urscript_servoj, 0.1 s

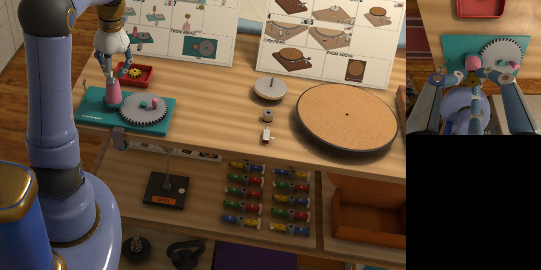R joints -6 8 -9 108 2 66 115, 419 -15 126, -1 1 -100, -49 -87 0, 21, tips 0 -19 146, 16 4 145, -13 14 146. Torso joints 446. Base. Camera -631 -345 966, 72 5 -69, 14 -99 8
servoj([-0.1072, 0.1385, -0.1647, 1.8907, 0.0316, 1.1491, 2.0144])
rq_move(217)
set_thumb([0.000, -0.019, 0.146])
set_index([0.016, 0.004, 0.145])
set_middle([-0.013, 0.014, 0.146])
set_torso([0.446])
set_base([0.000, 0.000, 0.0000])

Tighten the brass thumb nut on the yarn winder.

servoj([-0.1179, 0.1324, -0.1738, 1.8969, 0.0300, 1.1444, 2.2950])
rq_move(244)
set_thumb([0.000, -0.002, 0.138])
set_index([-0.005, 0.003, 0.135])
set_middle([0.001, -0.008, 0.133])
set_base([0.000, 0.000, 0.0001])
